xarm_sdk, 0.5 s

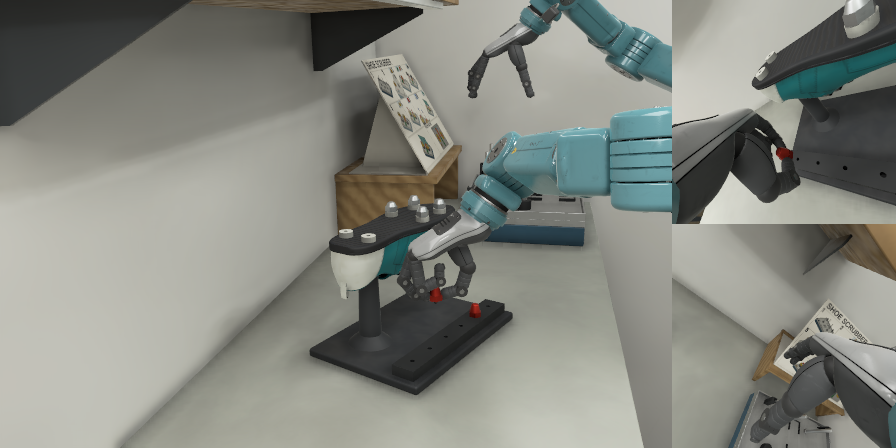R 532 -196 353, 0 0 -100, 100 0 0, 96, tips 15 -12 123, 21 106 124, 4 106 125. L 479 345 109, 1 0 -100, -84 -55 0, 5, tips 18 -32 106, 18 -61 108, 6 -44 63. Base. Camera 197 1125 470, 47 -84 -28, -88 -48 -5
right.set_servo_cartesian([532.2, -195.5, 353.4, -180.0, 0.0, 90.0])
right.set_gripper_position(850)
right.move_thumb(15.0, -12.0, 123.1)
right.move_index(21.2, 105.6, 124.3)
right.move_middle(4.0, 106.3, 125.3)
left.set_servo_cartesian([479.3, 345.4, 109.0, -179.8, -0.4, -56.8])
left.set_gripper_position(48)
left.move_thumb(18.1, -32.2, 106.1)
left.move_index(18.4, -60.7, 108.0)
left.move_middle(6.3, -44.4, 63.2)
base.move(0.0, 0.0, 0.0)

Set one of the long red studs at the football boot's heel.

right.set_servo_cartesian([532.4, -195.6, 353.3, -180.0, 0.0, 90.0])
left.set_servo_cartesian([498.8, 354.1, 221.6, -179.9, 0.2, -32.8])
left.set_gripper_position(0)
left.move_thumb(17.8, -35.6, 104.5)
left.move_index(18.9, -55.3, 105.3)
left.move_middle(6.3, -44.5, 63.2)
base.move(0.1, 0.0, 0.0)
